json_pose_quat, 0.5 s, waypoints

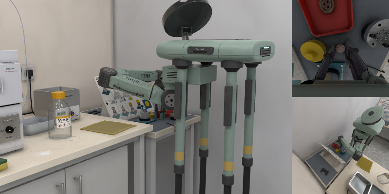R 432 -214 19, 0 0 -100, -100 4 0, 26. Base. Camera -638 1530 477, 55 -82 -16, -83 -56 0
{"arm": {"position": [0.432, -0.214, 0.019], "rotation": [0.003, -0.692, 0.722, 0.000], "gripper": 0.026}, "base": [0.000, 0.000, 0.000]}

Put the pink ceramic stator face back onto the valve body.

{"arm": {"position": [0.432, -0.212, 0.070], "gripper": 0.021}}
